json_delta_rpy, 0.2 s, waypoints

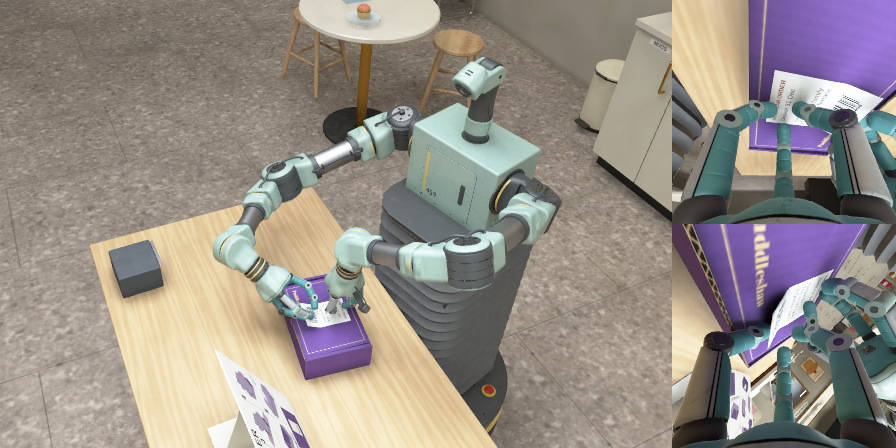R 531 -28 907, -41 68 -60, -39 47 79, 25, tips 0 -25 147, 16 10 147, -16 9 147. L 450 -10 894, -3 -20 -98, 95 31 -9, 22, tips 0 19 147, 15 -9 146, -17 -10 147. Base. Camera 1201 770 2127, -51 -54 -67, -75 66 4

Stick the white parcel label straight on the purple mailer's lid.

{"right": {"position": {"x": 1.6, "y": -1.2, "z": 0.5}, "rotation": {"roll": -1.9, "pitch": -2.0, "yaw": 0.0}, "grip": 0.17, "thumb": {"thumb_x": 0.0, "thumb_y": 2.2, "thumb_z": -0.9}, "index": {"index_x": 0.1, "index_y": 0.2, "index_z": 0.0}, "middle": {"middle_x": 0.0, "middle_y": 0.7, "middle_z": -0.6}}, "left": {"position": {"x": -1.8, "y": 0.8, "z": -4.9}, "rotation": {"roll": 0.1, "pitch": 0.6, "yaw": 0.0}, "grip": 0.21, "thumb": {"thumb_x": 0.0, "thumb_y": 0.7, "thumb_z": 0.0}, "index": {"index_x": 8.9, "index_y": -4.9, "index_z": 3.0}, "middle": {"middle_x": -0.1, "middle_y": -0.1, "middle_z": 0.0}}}
